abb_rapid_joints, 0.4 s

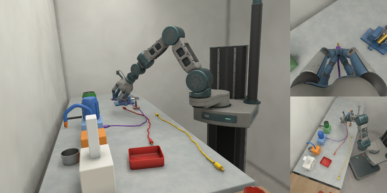R joints 13 74 24 110 -1 1 135, 260 -591 106, 6 -71 -70, -74 44 -51, 5, tips 0 -9 159, 10 0 159, 0 15 157, -16 0 156. Torso joints 582. Base. Camera 1236 365 391, -79 -58 -21, -58 81 -6
MoveAbsJ [12.6,73.8,23.5,110.0,-0.6,0.8,134.6], vmax, fine, tool0;
g_MoveTo 5.4;
Set_thumb [0.0,-9.2,158.8];
Set_index [10.2,0.0,159.1];
Set_middle [0.0,15.2,156.7];
Set_ring [-15.5,0.0,156.3];
Set_torso [582.0];
Set_base [0.0,0.0,0.0];

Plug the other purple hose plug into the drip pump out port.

MoveAbsJ [8.5,82.0,16.0,124.6,-16.5,-5.1,117.8], vmax, fine, tool0;
g_MoveTo 0.0;
Set_thumb [0.0,-1.2,154.9];
Set_index [-1.0,0.0,153.6];
Set_middle [0.0,9.5,153.8];
Set_ring [-10.0,0.0,153.6];
